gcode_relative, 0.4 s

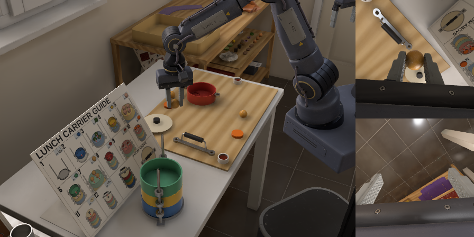R 403 -306 279, 0 0 -100, 0 100 0, 110. L 277 593 217, 0 0 -100, 27 96 0, 30. Base. Camera -680 1099 918, 72 -39 -58, -48 -88 -1

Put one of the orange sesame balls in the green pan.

T1 G91 G1 X-0.1 Y0.3 Z0.1
T2 G91 G1 X-57.0 Y38.9 Z17.5 A0.0 B0.2 C2.1 S24.7
